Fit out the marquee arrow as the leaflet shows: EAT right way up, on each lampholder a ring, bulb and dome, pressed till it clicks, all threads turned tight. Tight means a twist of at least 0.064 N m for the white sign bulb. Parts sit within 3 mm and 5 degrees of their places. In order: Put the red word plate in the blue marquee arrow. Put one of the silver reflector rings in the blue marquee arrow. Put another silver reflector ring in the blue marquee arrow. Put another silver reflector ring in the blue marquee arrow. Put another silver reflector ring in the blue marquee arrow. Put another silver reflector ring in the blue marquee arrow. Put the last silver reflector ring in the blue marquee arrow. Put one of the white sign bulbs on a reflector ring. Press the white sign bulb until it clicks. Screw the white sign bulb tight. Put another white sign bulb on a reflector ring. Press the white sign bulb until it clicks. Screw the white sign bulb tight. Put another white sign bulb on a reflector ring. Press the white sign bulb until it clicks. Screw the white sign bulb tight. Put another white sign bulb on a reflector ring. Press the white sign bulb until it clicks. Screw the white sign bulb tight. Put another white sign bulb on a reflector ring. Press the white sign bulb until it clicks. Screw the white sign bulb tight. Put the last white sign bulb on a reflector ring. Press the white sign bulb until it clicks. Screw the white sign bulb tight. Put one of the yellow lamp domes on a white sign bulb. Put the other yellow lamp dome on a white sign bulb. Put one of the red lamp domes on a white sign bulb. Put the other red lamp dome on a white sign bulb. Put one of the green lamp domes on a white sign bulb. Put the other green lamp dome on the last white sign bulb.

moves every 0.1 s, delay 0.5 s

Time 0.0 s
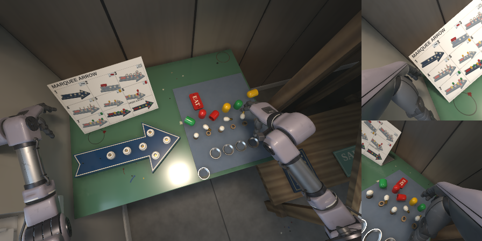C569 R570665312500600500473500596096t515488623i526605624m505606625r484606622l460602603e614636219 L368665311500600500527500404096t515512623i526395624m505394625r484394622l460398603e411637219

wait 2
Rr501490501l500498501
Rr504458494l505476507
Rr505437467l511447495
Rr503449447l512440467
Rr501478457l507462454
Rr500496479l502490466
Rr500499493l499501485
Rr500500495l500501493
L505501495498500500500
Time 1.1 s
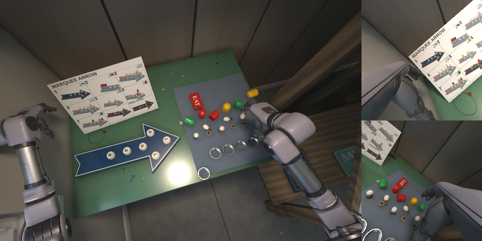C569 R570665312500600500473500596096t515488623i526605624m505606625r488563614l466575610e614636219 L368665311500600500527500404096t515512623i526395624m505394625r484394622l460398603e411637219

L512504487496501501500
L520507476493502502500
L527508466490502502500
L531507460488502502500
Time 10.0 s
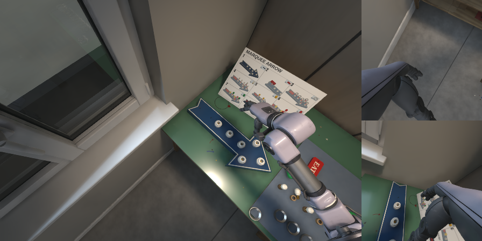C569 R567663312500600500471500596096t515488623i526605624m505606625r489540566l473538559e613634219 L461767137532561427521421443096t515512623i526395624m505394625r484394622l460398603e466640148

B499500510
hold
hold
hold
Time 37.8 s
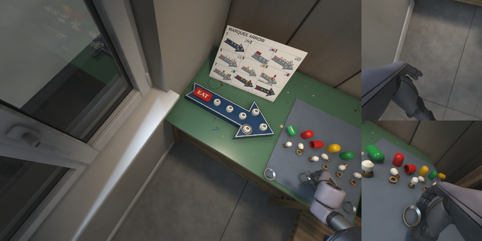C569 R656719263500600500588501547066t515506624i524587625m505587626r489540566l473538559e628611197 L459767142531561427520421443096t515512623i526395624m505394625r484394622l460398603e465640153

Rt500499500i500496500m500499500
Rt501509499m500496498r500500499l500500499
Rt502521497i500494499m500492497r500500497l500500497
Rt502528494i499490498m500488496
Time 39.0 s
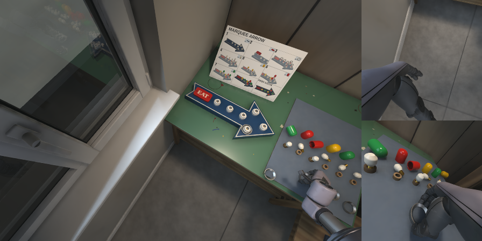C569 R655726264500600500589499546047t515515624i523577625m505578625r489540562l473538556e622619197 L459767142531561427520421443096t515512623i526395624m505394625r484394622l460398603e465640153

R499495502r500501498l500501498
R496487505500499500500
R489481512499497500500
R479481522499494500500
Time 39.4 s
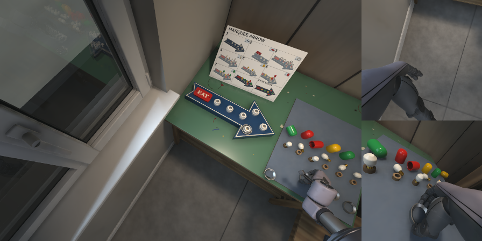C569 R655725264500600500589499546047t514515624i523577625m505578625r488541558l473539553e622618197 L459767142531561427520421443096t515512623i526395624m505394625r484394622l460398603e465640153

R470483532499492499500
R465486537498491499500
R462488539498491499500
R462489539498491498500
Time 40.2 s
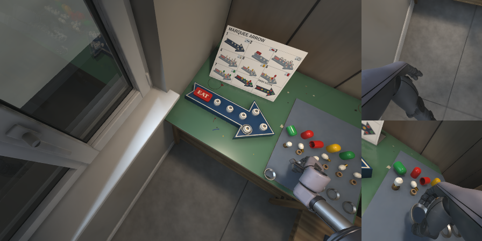C569 R641715279502600498582499558047t514515624i523577625m505578625r488542556l472540551e625616200 L459767142531561427520421443096t515512623i526395624m505394625r484394622l460398603e465640153

R463495539499491498500
R463495539499490498500
R462494540499490498500
R462494539499491498500
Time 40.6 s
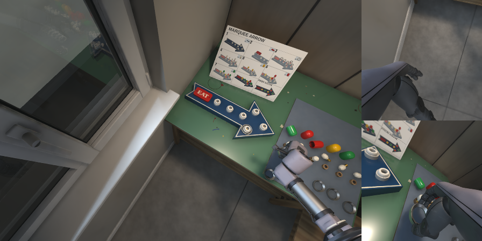C569 R625711296505600496573499569047t514515624i523577625m505578625r488542556l472540551e616628205 L459767142530561427520421442096t515512623i526395624m505394625r484394622l460398603e465640153

R462495539499491498500
R462496539499490498500
R463497538499490498500
R463498539499490498500
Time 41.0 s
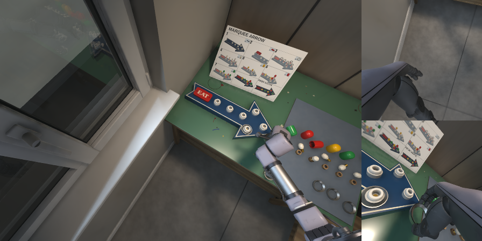C569 R609708313508600495562499578047t514515624i523577625m505578625r488542556l472540551e601640215 L459766142530561427520421442096t515512623i526395624m505394625r484394622l460398603e465640153

R462499540499491498500
R462501540499491498500
R464502537500491498500
R467503533500491498500
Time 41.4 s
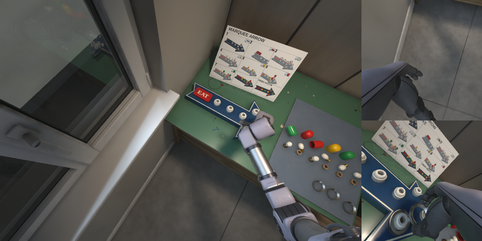C569 R593706330512599494550499586047t514515624i523577625m505578625r488542556l472540551e584647229 L459767142530561427520421442096t515512623i526395624m505394625r484394622l460398603e465640153

R476504524500493499500
R486505514
R494505506500499500500
R498504502
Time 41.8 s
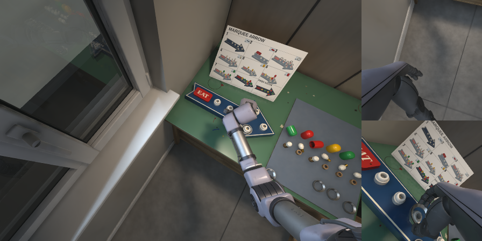C569 R576706347516599494538499593047t514515624i523577625m505578625r488542556l472540551e568648244 L459767142530561427520421442096t515512623i526395624m505394625r484394622l460398603e465640153

R500502501
R501501500
hold
hold
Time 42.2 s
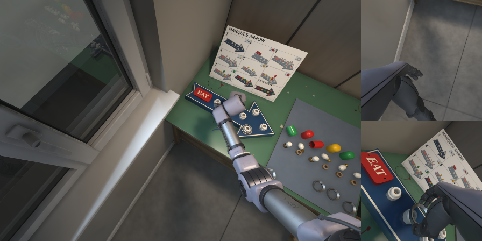C569 R567708356518598495530499595047t514515624i523577625m505578625r488542556l472540551e559645255 L459767142531561427520421442096t515512623i526395624m505394625r484394622l460398603e465640153

Rt504527494m500486497r500501500
hold
hold
R499503500
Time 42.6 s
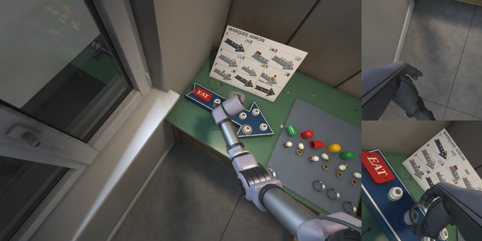C569 R567709356518598495530499595047t514515624i523577625m505578625r488542556l472540551e559645256 L459767142531561427520421443096t515512623i526395624m505394625r484394622l460398603e465640153

R498505500
R496507500499500500500
R496509500
R497509501
R499507500
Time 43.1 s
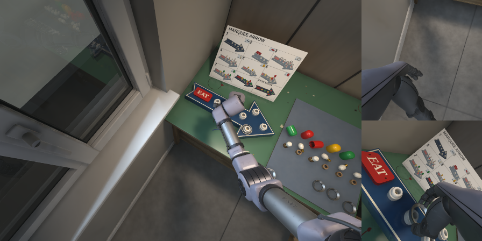C569 R567709356518598495530499595047t516515624i523577625m505578625r488543556l472540551e559645256 L459767142531561427520421443096t515512623i526395624m505394625r484394622l460398603e465640153

R502504500t501527494
R504502499501500501500
R505501498503500507500
R505502498504500514500
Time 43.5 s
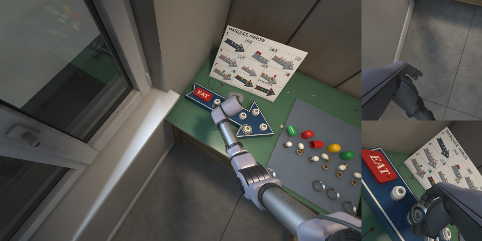C569 R566712356518598494530500595047t516515624i523577625m505578625r488543556l472540551e557644257 L459767142531561427520421443096t515512623i526395624m505394625r484394622l460398603e465640153

R504504499504500513500
R501505500503500508500t502520496i499490498m500489497
R500506500501500504500t501507499i500497499m500496499
R500507500t500499500i500501500m500501500
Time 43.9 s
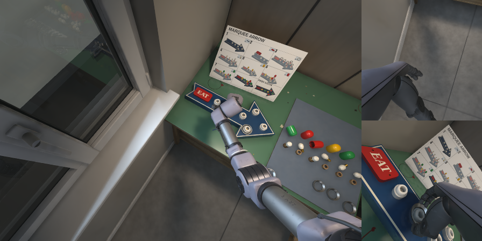C569 R566714356518598495530500595047t515515624i523577625m505578625r488543556l472540551e558644257 L459767142531561427520421443096t515512623i526395624m505394625r484394622l460398603e465640153

hold
Ri500501500m500501500
Rt501500500i500501500m500501500
Rt500498500i500503500m500503500
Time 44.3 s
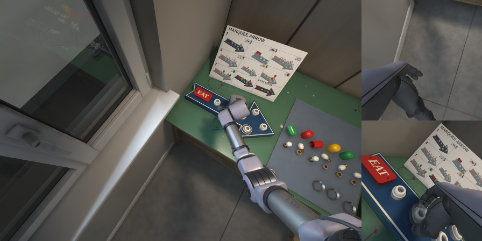C569 R567716356501600500530499595047t514515624i523577625m505578626r488543556l472540551e563646254 L459767142531561427520421443096t515512623i526395624m505394625r484394622l460398603e465640153

Rt500494500i501506500m500507500r500499503l500499502
Rt500492500i501508500m500507500r500499505l500498505
Rt500495500i500505500m500504500r500499505l501498506
Rr500499505l500499505
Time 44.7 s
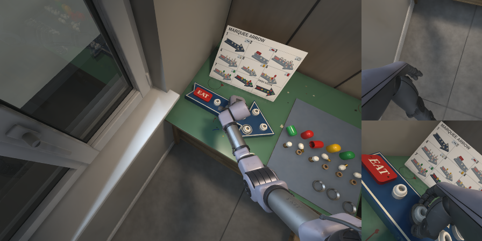C569 R567717356500600500530500595051t514513624i523579625m505580626r488543556l472540551e563645255 L459767142531561427520421443096t515512623i526395624m505394625r484394622l460398603e465640153

R499501500r500499505l500500503
Rr500499504l500500502
hold
hold
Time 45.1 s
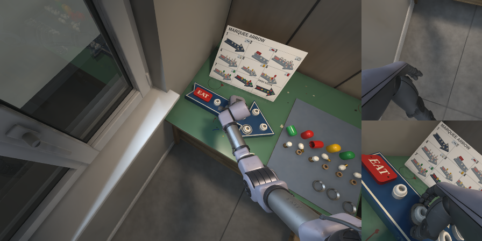C569 R567717356500600500530500595062t515508624i524585625m505586626r488542559l473539553e563645255 L459767142531561427520421443096t515512623i526395624m505394625r484394622l460398603e465640153

R502491498
R505484494500501500500
R514482486500503500500
R523484477500505500500i500501500m500501500
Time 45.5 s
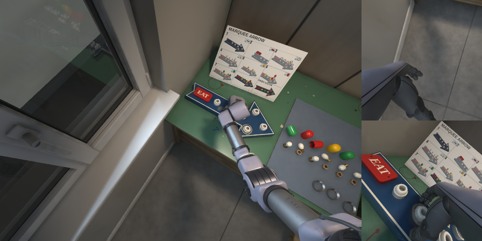C569 R567718356500600500530500595066t515506624i524587625m505587626r489541565l473538558e563645255 L459767142531561427520421443096t515512623i526395624m505394625r484394622l460398603e465640153

R531489469500506500500
R535494465500507500500
R538496463499508500500
R538496462499508500500
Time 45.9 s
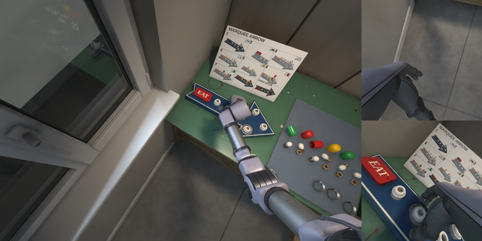C569 R568714355500600500531500595066t515506624i524587625m505587626r489541566l473538559e564646253 L459767142531561427520421443096t515512623i526395624m505394625r484394622l460398603e465640153

R538497462500508500500
R538499463500508500500
R538500463500508500500
R538501463500509500500
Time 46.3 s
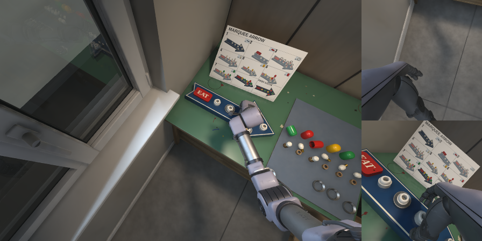C569 R580709343500600501539499592067t515506624i524588625m505588626r489541566l473538559e576648239 L459767142531561427520421443096t515512623i526395624m505394625r484394622l460398603e465640153

R538501462499509500500
R538501462499508500500
R538501462500508500500
R539502462500508500500
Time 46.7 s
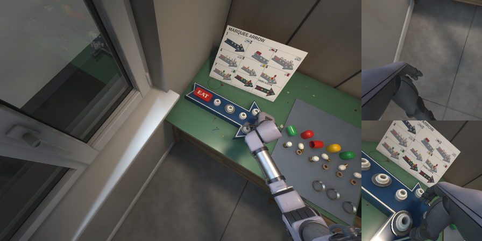C569 R596708326500600500550500587067t515506624i524588625m505588626r489541566l473538559e592645224 L459766142531561427520421443096t515512623i526395624m505394625r484394622l460398603e465640153

R538502463500508500500
R538502462500508500500
R538503462500508500500
R537503463499508500500
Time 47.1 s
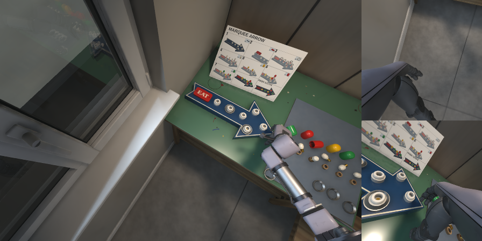C569 R613708310500600500560500580067t515506624i524588625m505588626r489541566l473538559e608635213 L459766142531561427520421443096t515512623i526395624m505394625r484394622l460398603e465640153

R537503463499508500500
R538504462500508500500
R538505462500509500500
R538506462500509500500
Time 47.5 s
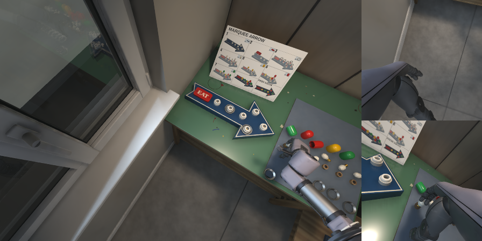C569 R629709294500600500570500572067t515506624i524588625m505588626r489541566l473538559e623621205 L459767142531561427520421443096t515512623i526395624m505394625r484394622l460398603e465640153

R537507463500508500500
R537509463500508500500
R534509466500507500500
R528508471500506500500
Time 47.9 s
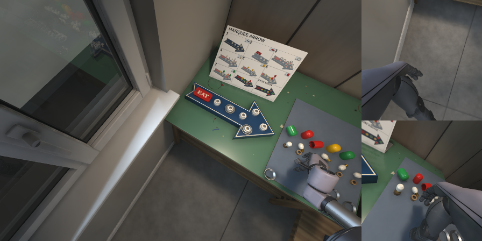C569 R646710278500600500578500563067t515506624i524588625m505588626r489541566l473538559e632607201 L459767142531561427520421443096t515512623i526395624m505394625r484394622l460398603e465640153

R518507482500504499500
R509506491
R503505497499501500500
hold
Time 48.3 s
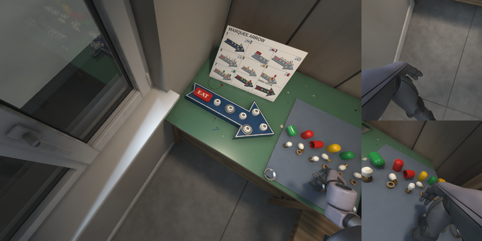C569 R662713262500600500585500553067t515506624i524588625m505588626r489541566l473538559e634601199 L460767142531561427520421443096t515512623i526395624m505394625r484394622l460398603e465640153

R500501500500500500500
hold
hold
hold
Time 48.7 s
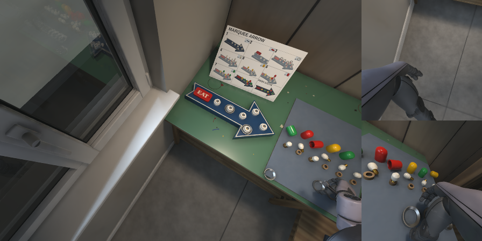C569 R670716253500600500588500547067t515506624i524588625m505588626r489541566l473538559e633602197 L459767142531561427520421443096t515512623i526395624m505394625r484394622l460398603e465640153

R500505502
R500510503
R498515504
R498517505t500502500i500498500m500498500
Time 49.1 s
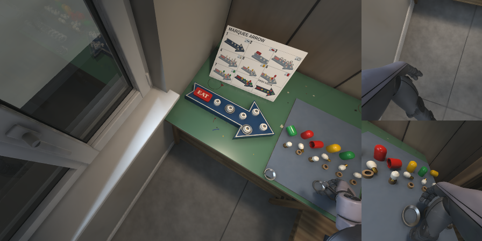C569 R671717253500600500588500547067t515506624i524588625m505588626r489541566l473538559e633603197 L459767142531561427520421443096t515512623i526395624m505394625r484394622l460398603e465640153

R499514504t500505500i499494500m500495500
R499509502t500508500i499491500m500491500
Rt500510500i499490500m500490500
Rt500511500i499490500m500489500
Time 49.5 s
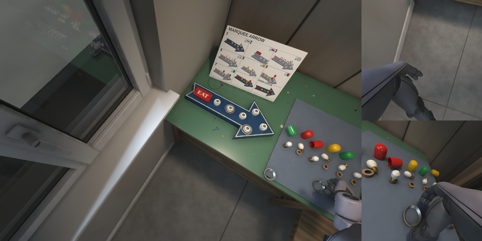C569 R671719253500600500588500547067t515506624i524588625m505588626r489541566l473538559e631606197 L459767142531561427520421443096t515512623i526395624m505394625r484394622l460398603e465640153

R500500500t500502500i500496500
Rt501509499m500497498r500500499
Rt502520497i500493499m500493497r500500497l500500498
Rt503528494i499489498m500490496
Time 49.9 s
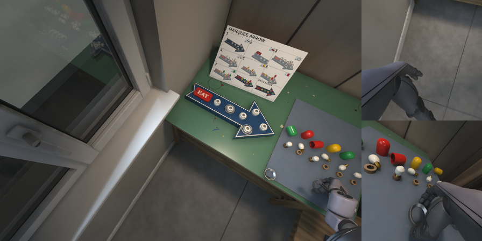C569 R670725255500600500588500547057t515510624i524582625m505583626r489541566l473538559e626614198 L459767142531561427520421442096t515512623i526395624m505394625r484394622l460398603e465640153

R500498501t502526495r500500497l500500497
R498491503t502527494i499485497m500485496r500500497
R494483507500499499500l500500498
R485480517499496499500r500500497l500500498
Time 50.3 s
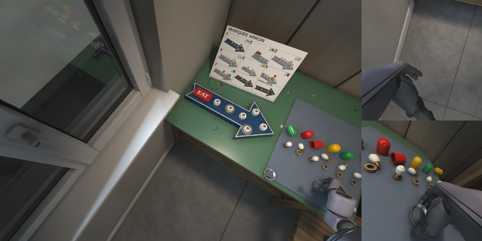C569 R670725255500600500588500547050t514512625i523577626m505577626r489541566l473538559e626614198 L460767142531561427520421443096t515512623i526395624m505394625r484394622l460398603e465640153

R475481527498493499500
R467484535498491499500t503527494i499486498m500486497r500501497l500501498
R464487538498491499500
R463489539498491499500
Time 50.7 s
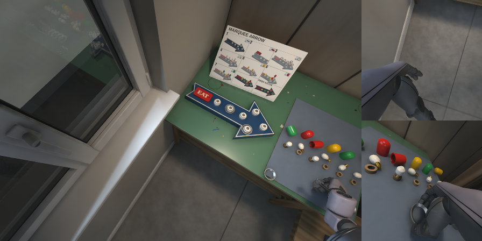C569 R670724255500600500588500547047t514515624i523577625m505578625r489541562l473538556e627612198 L459766142531561427520421443096t515512623i526395624m505394625r484394622l460398603e465640153

R463490539498490499500r500501498l500501498
R463491539498490499500
R463492539499490499500
R462493540499490499500
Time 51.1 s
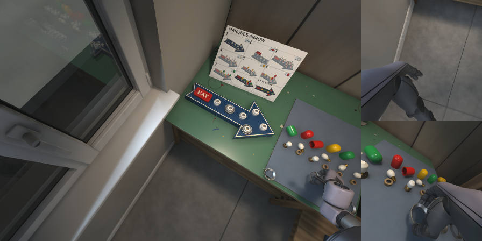C569 R660716265502600498584499555047t514515624i523577625m505578625r488541558l473538554e631607199 L460767142531561427520421443096t515512623i526395624m505394625r484394622l460398603e465640153

R463494539498490498500
R463494539498490498500
R463495539499491498500
R463495539499491498500
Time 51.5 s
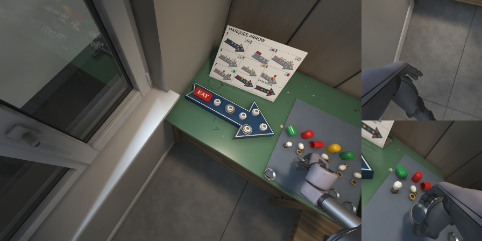C569 R644711282504600495575500566047t514515624i523577626m505578626r488542556l472539552e629613203 L459767142531561427520421442096t515512623i526395624m505394625r484394622l460398603e465640153

R462495539499490498500
R463495538499490498500
R463496539499490498500
R463498540499490498500
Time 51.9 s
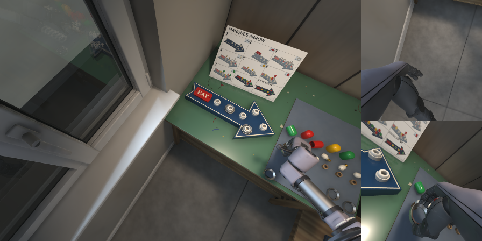C569 R628709299508600494565500576047t514515624i523577626m505578626r488542556l472539551e619626209 L459767142530561427520421442096t515512623i526395624m505394625r484394622l460398603e465640153

R463499539499491498500
R462500539499491498500
R463501538500490498500
R467502535500491498500
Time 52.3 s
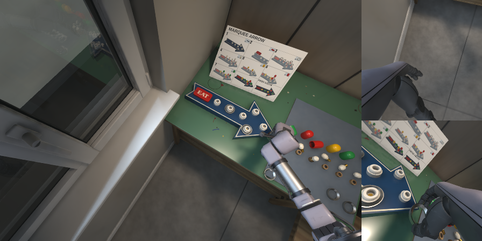C569 R612706315511599493553500585047t514515624i523577626m505578626r488542556l472539551e604639218 L460767142531561427520421442096t515512623i526395624m505394625r484394622l460398603e465640153

R472504529500493499500
R481505520500495499500
R490505510
R497504503500499500500
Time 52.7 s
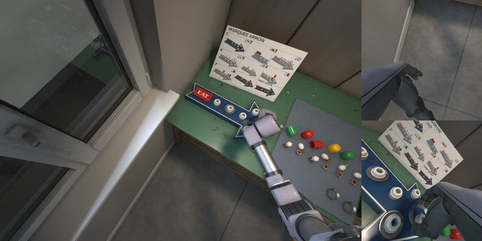C569 R596706332515599493541500591047t514515624i523577626m505578626r488542556l472539551e586647233 L459767142531561427520421442096t515512623i526395624m505394625r484394622l460398603e465640153

R500503500
hold
hold
hold
